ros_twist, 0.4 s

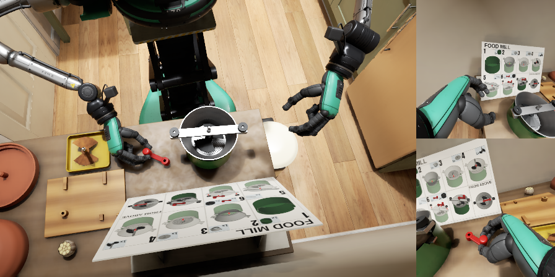R 448 -165 30, 32 70 -64, 91 -41 1, 15, tips 15 31 124, 23 61 125, 6 62 125, -10 40 61, -21 40 55. L 503 216 187, -2 -71 -70, -100 3 0, 44, tips 15 -17 124, 23 -76 125, 6 -76 125, -10 -40 66, -21 -39 60. Base. Camera 736 -51 800, -35 9 -93, 24 97 0

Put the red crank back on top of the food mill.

right_twist: {linear: {x: -0.002, y: 0.000, z: 0.073}, angular: {x: 0.00, y: 0.00, z: 0.00}}
right_gripper: {position: 0.000}
right_thumb: {thumb_x: 0.000, thumb_y: 0.000, thumb_z: 0.000}
right_index: {index_x: 0.000, index_y: 0.000, index_z: 0.000}
right_middle: {middle_x: 0.000, middle_y: 0.000, middle_z: 0.000}
right_ring: {ring_x: 0.000, ring_y: 0.002, ring_z: -0.007}
right_little: {little_x: -0.002, little_y: 0.001, little_z: -0.006}
left_twist: {linear: {x: 0.000, y: 0.000, z: 0.000}, angular: {x: 0.00, y: 0.00, z: 0.00}}
left_gripper: {position: 0.044}
left_thumb: {thumb_x: 0.000, thumb_y: 0.000, thumb_z: 0.000}
left_index: {index_x: 0.000, index_y: 0.000, index_z: 0.000}
left_middle: {middle_x: 0.000, middle_y: 0.000, middle_z: 0.000}
left_ring: {ring_x: 0.000, ring_y: 0.000, ring_z: 0.000}
left_little: {little_x: 0.000, little_y: 0.000, little_z: 0.000}
cmd_vel: {linear: {x: 0.000, y: 0.000}, angular: {z: 0.000}}
